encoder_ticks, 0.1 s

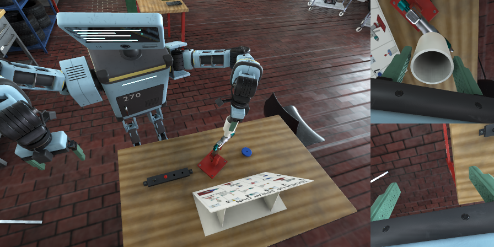R joints -6 134 33 96 -50 89 -142, 437 -359 369, -1 0 -100, 18 98 0, 110. L joints 127 49 -94 92 -76 100 -84, 503 300 288, 0 0 -100, -80 60 0, 64. Torso joints 474. Base. Camera 846 -139 907, -54 31 -78, 46 89 3
1984,3572,2427,3145,1479,3056,428,110,3495,2610,976,3091,1178,3189,1096,64,474,0,0,2048

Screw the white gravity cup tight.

1988,3572,2428,3145,1480,3058,428,110,3530,2609,933,3094,1196,3170,1405,64,473,0,0,2048
